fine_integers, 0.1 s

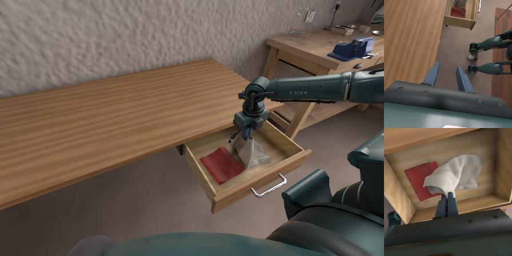R 401 -441 835, 1 -6 -100, -5 -100 6, 3. L 464 223 1086, 3 -56 -83, -99 7 -9, 41. Base. Head -29 43. Camera 102 -40 1303, 64 -35 -68, -48 -88 0
40096,-44104,83534,30795,-716,105,279,46418,22321,108630,18058,-20011,6501,4120,0,0,0,-5002,7512

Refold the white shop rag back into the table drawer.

39995,-43235,82422,31191,-725,114,401,46421,22290,108623,18040,-20008,6470,4120,2,16,-1,-4973,7490
